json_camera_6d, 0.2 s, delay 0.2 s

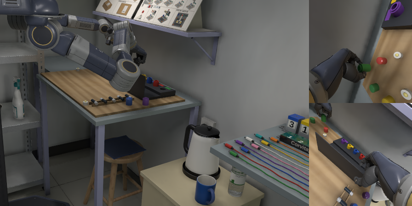R -103 -174 1537, -14 86 49, 63 -30 72, 27, tips 15 18 124, 15 76 126, 7 43 74, -10 40 66, -21 39 59. L -209 -278 1968, -15 70 70, -98 -2 -20, 14, tips 15 -26 124, 16 -66 125, 7 -43 66, -10 -40 59, -21 -40 53. Base. Camera 1368, 8 -94 -34
{"right": {"position": [-0.103, -0.174, 1.537], "rotation": [-0.763, -0.407, 0.502, 0.631, -0.300, 0.716], "gripper": 0.027, "thumb": [0.015, 0.018, 0.124], "index": [0.015, 0.076, 0.126], "middle": [0.007, 0.043, 0.074], "ring": [-0.010, 0.040, 0.066], "little": [-0.021, 0.039, 0.059]}, "left": {"position": [-0.209, -0.278, 1.968], "rotation": [0.125, 0.712, -0.691, -0.980, -0.018, -0.196], "gripper": 0.014, "thumb": [0.015, -0.026, 0.124], "index": [0.016, -0.066, 0.125], "middle": [0.007, -0.043, 0.066], "ring": [-0.010, -0.040, 0.059], "little": [-0.021, -0.040, 0.053]}, "base": [0.000, 0.000, 0.000]}

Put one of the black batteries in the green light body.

{"right": {"position": [-0.144, -0.107, 1.480], "rotation": [-0.592, -0.651, 0.475, 0.742, -0.212, 0.636], "gripper": 0.027, "thumb": [0.015, 0.017, 0.124], "index": [0.015, 0.076, 0.126], "middle": [0.007, 0.044, 0.074], "ring": [-0.010, 0.040, 0.066], "little": [-0.021, 0.039, 0.059]}, "left": {"position": [-0.151, -0.254, 1.886], "rotation": [0.127, 0.709, -0.694, -0.980, -0.017, -0.197], "gripper": 0.000, "thumb": [0.016, -0.036, 0.122], "index": [0.017, -0.056, 0.122], "middle": [0.007, -0.043, 0.064], "ring": [-0.010, -0.041, 0.057], "little": [-0.022, -0.041, 0.051]}, "base": [0.000, 0.000, 0.000]}
